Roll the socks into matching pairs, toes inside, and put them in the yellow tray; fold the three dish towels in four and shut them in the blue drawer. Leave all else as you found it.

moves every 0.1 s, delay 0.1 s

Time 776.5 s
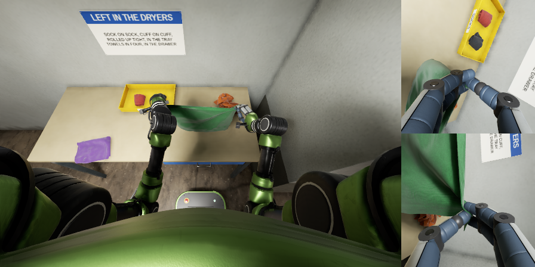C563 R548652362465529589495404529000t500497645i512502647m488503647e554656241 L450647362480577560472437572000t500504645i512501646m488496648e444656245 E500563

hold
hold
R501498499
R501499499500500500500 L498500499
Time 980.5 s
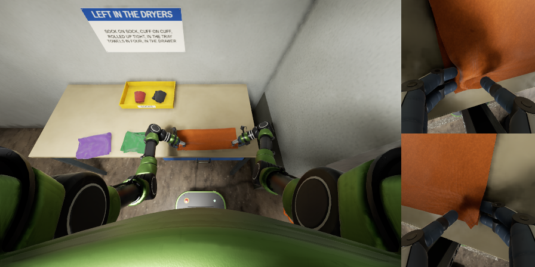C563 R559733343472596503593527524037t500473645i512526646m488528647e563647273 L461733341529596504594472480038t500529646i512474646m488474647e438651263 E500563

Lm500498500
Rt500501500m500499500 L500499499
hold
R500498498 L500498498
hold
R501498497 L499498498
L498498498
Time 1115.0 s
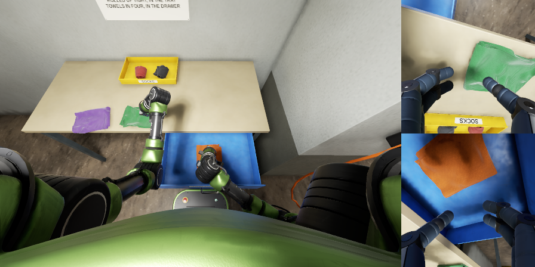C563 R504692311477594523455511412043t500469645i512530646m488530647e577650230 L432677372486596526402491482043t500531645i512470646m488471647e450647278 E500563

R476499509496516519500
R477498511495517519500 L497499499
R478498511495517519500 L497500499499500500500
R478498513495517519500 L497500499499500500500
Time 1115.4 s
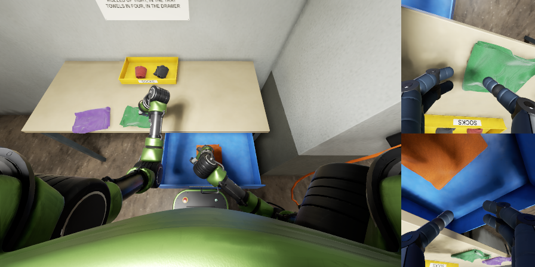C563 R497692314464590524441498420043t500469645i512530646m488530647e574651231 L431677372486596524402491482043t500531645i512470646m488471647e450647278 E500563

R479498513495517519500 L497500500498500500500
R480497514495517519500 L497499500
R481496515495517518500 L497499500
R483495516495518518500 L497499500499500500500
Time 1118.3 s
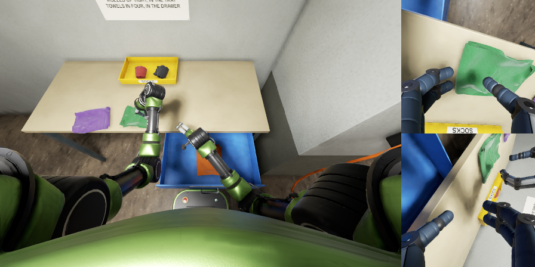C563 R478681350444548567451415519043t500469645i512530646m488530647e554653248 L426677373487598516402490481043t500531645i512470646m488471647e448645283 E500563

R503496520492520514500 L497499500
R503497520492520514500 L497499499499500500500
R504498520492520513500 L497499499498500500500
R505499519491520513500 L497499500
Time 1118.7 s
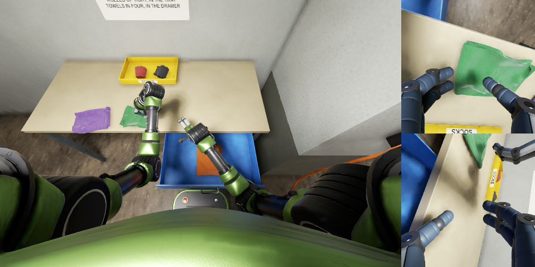C563 R479680356452546574470411535043t500469645i512530646m488530647e552652252 L425677373487598515402490482043t500531645i512470646m488471647e448645283 E500563

R506498519490520513500 L496500500498500500500
R507498518490520513500 L496500500
R508499517490520512500 L496500500498499499500
R507499516490520512500 L497499500
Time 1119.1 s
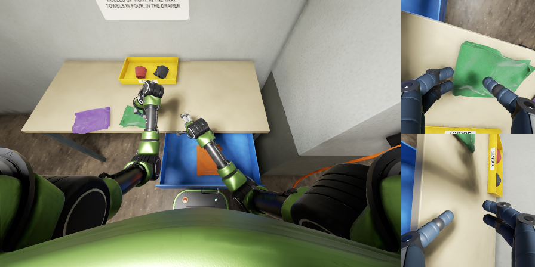C563 R481680362462548579491413548043t500469645i512530646m488530647e549652256 L424678373487598513402489482043t500531645i512470646m488471647e448644285 E500563

R508500515490520512500 L497499500
R508500515489520512500 L497499499498500500500
R508501514489520512500 L497499499
R508502513488520511500 L497499499498500500500
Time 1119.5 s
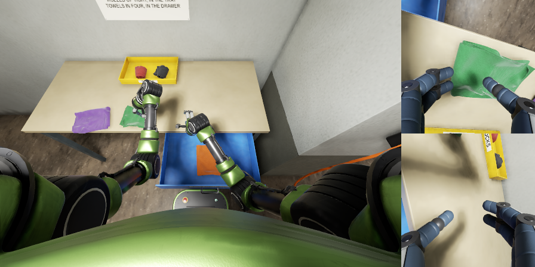C563 R483680367472552581513419557043t500469645i512530646m488530647e547651260 L423678373488599511402490481043t500531645i512470646m488471647e447644286 E500563

R508502512488520511500 L497499499
R508502511488520511500 L497500500498500500500
R508502510488520511500 L497500500
R508502509488520511500 L497499500498500500500
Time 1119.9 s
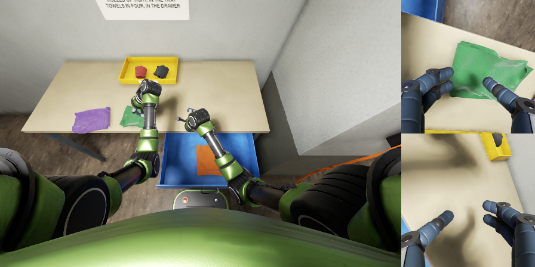C564 R482684373482560578534430562043t500469645i512530646m488530647e544652267 L418680373487599509403489480043t500531645i512470646m488471647e445646287 E500563

R508502508487519511500 L497499500
R507502507487519510500 L496499500
R507502506487519510500 L496499499498499500500
R506502505487519510500 L496499499
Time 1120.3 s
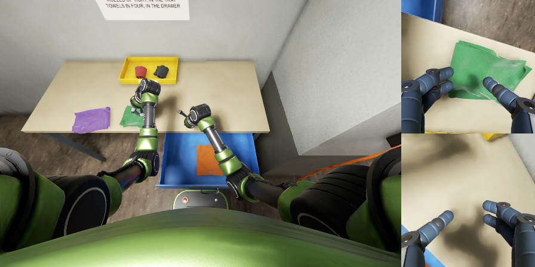C564 R485685376491570571557445561043t500469645i512530646m488530647e542651273 L417680374488599507403489480043t500531645i512470646m488471647e444645289 E500563

R506501504486519510500 L497499499
R506501503486519510500 L497500500498500500500
R505500503485519510500 L497500500
R505500502485519510500 L497499500498500500500
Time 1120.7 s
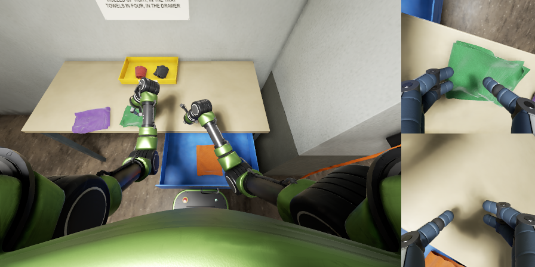C564 R487686377496578562572459556043t500469645i512530646m488530647e541649276 L416680374488599505403489479043t500531645i512470646m488471647e444645290 E500563

R503500502485519509500 L497499499
R503499501485518509500 L497499499498500500500
R502498500484518509500 L497499500
R502497500484518509500 L497499500498500500500
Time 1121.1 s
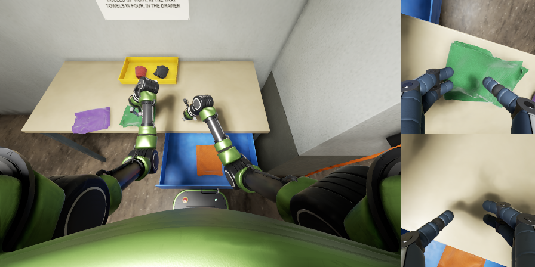C564 R488686377500587549585475546043t500469645i512530646m488530647e540648280 L415681374488599503403489480043t500531645i512470646m488471647e444644291 E500563

R501497499484517509500 L497499500
R501496498484517509500 L497499500
R501495498483517509500 L496500499499500500500
R500494497483517509500 L496500499498500500500
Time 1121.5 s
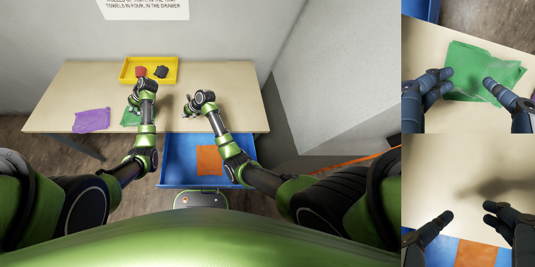C564 R488686377499594533594490532043t500469645i512530646m488530647e539646285 L414681374488599501403488480043t500531645i512470646m488471647e443643292 E500563

R500492498483517509500 L497500499
R499492497483517508500 L497499500498499500500
R498490497483516508500 L497499500
R498490496484514508500 L497499500498499500500
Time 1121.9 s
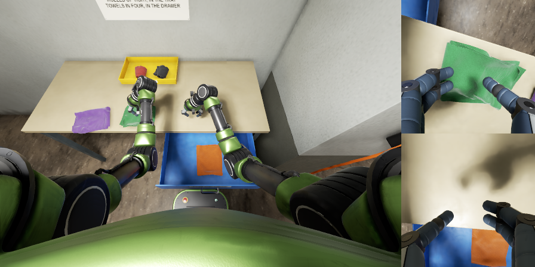C564 R487684376494599516599503514043t500469645i512530646m488530647e539643289 L412681374488599499403488480043t500531645i512470646m488471647e443643293 E500563

R498491497486512507500
R499492498489509505500 L498499500
R499495498493506503500
hold
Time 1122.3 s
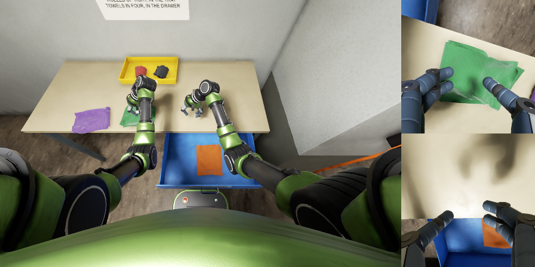C564 R487681375489599502599511501043t500469645i512530646m488530647e540641293 L411681374488599498403488479043t500531645i512470646m488471647e442642294 E500563

hold
hold
hold
B500503500
B501512500
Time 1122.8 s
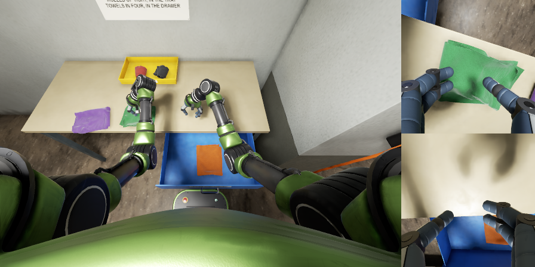C564 R486681375488599500599512499043t500469645i512530646m488530647e539641294 L411681374488599498403488479043t500531645i512470646m488471647e442642294 E500563

B502524500
B504537500
B505548500
L496501499 B506557501
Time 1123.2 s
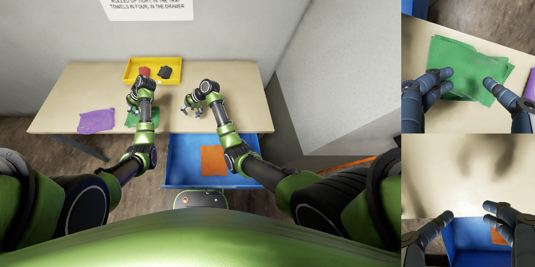C563 R480682373488599501599512498043t500469645i512530646m488530647e534642291 L405682373487599498403487480043t500531645i512470646m488471647e437643292 E500563

L498500499500500499500 B505561501
B506562500
B506560500
B505556500
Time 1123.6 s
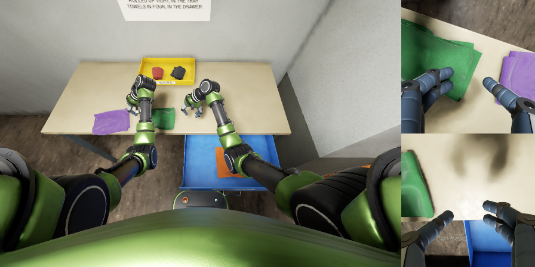C563 R483682373488599501599512497043t500469645i512530646m488530647e539642291 L408682373489599498403488481043t500531645i512470646m488471647e441643292 E500563

B504548501
B504539500
B503527500
B501514500
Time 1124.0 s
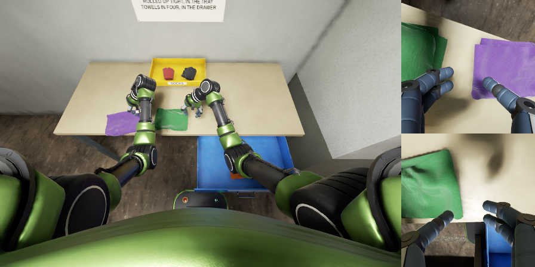C563 R484680375489599500599511498043t500469645i512530646m488530647e539640293 L409680374489599498403489480043t500531645i512470646m488471647e441641294 E500563

hold
hold
hold
hold
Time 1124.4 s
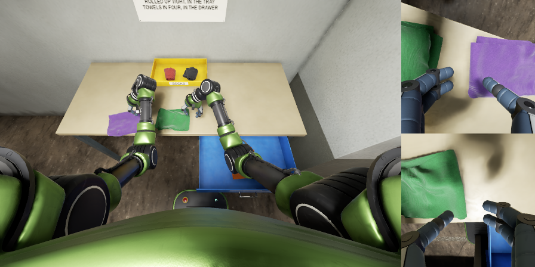C564 R487686369488599501599512497043t500469645i512530646m488530647e538646287 L412685369488599498403488481043t500531645i512470646m488471647e441647289 E500563

hold
hold
hold
hold
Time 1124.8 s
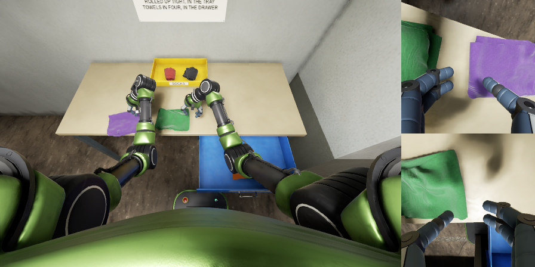C564 R486686369488599501599512497043t500469645i512530646m488530647e538646287 L410686369489599498403488480043t500531645i512470646m488471647e441647289 E500563

hold
hold
hold
hold
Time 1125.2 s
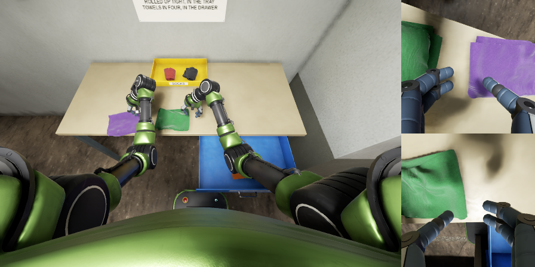C563 R484680374488599500599512498043t500469645i512530646m488530647e537640293 L409680374488599498403488480043t500531645i512470646m488471647e440641294 E500563

R498503500 L498503500
R495507502 L496507501
R492513504 L492513502500499499500
R489518506500499499500 L490518503
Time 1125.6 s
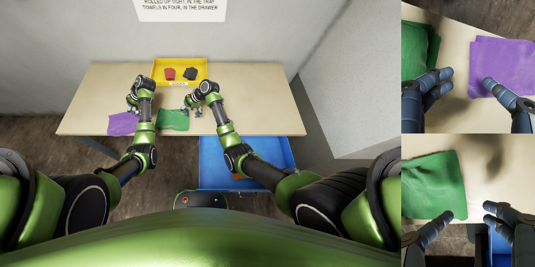C563 R483681375488599500599512498043t500469645i512530646m488530647e537640293 L408681374488599498403488480043t500531645i512470646m488471647e440641294 E500563

R487521507 L487521504
R487523507 L487523505501499499500
R487522506500499500500 L487522505501498499500
R489522505500499500500 L489521504
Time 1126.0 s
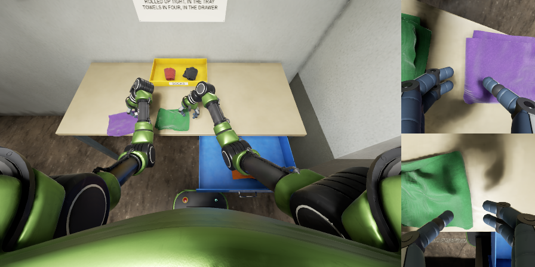C563 R479688377489599500599511499043t500469645i512530646m488530647e535638296 L405688376490599497403489479043t500531645i512470646m488471647e438640295 E500563

R491520504500499499500 L491519503
R492518504 L493518502500499499500
R495516502500499499500 L495516501500499499500
R497514501 L497515500
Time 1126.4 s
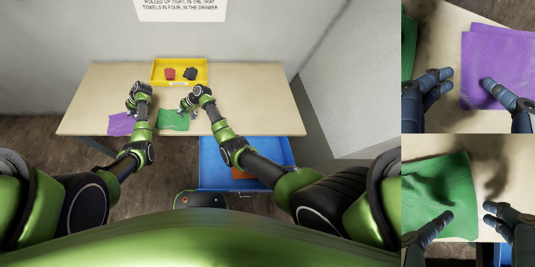C563 R476694379490600500600510500043t500469645i512530646m488530647e533635298 L402694377491600497403491477043t500531645i512470646m488471647e436639296 E500563

R499512500 L499513500501499500500
R500511499 L500511499
R500510499 L500509499
R500508499 L500507499
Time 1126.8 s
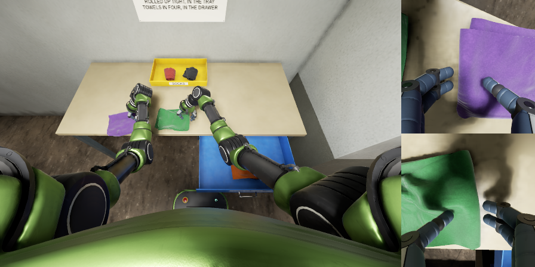C564 R477704374490600499600510500043t500469645i512530646m488530647e532640294 L402704373491600498403491477043t500531645i512470646m488471647e437644292 E500563

R500506499 L500505499
R501504499 L501504499
hold
hold
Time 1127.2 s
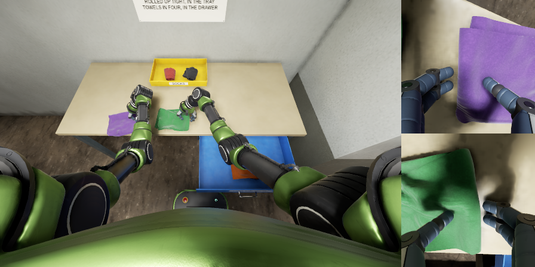C564 R477706374490600500600510500043t500469645i512530646m488530647e532639294 L402706373491600498403491477043t500531645i512470646m488471647e436644292 E500563

Lm500499500
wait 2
R500500499500500501500t500505500i500495500m500495500 L500499499t500495500i500504500m500504500
R499500499500500502500 L499499499499500501500
Rt500505500 L498499499t500495500m500504500
R498500499501500503500t500505500i500496500m500495500 L498499498499500502500t500495500i500504500m500504500
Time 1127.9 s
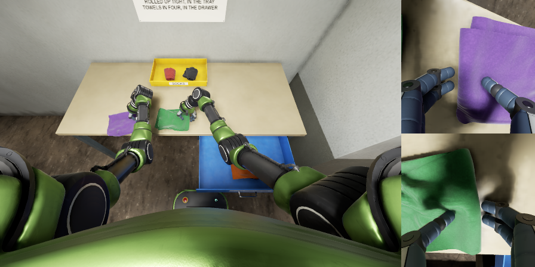C563 R475701379490599499599510501037t500473645i512527646m488527646e531634301 L401701378491600498403491476037t500528645i512473646m488473646e436638298 E500563

R498500499501500503500t500505500i500496500m500495500 L498499498500500502500t500495500i500504500m500504500
R498500498500500503500t500505500i500496500 L498499498500500503500t500495500i500504500m500504500
R498500498500500503500t500505500i500496500m500496500 L498499498t500495500i500504500m500504500
R498500499500500503500t500505500i500496500m500496500 L498499498500500502500t500495500i500504500m500504500
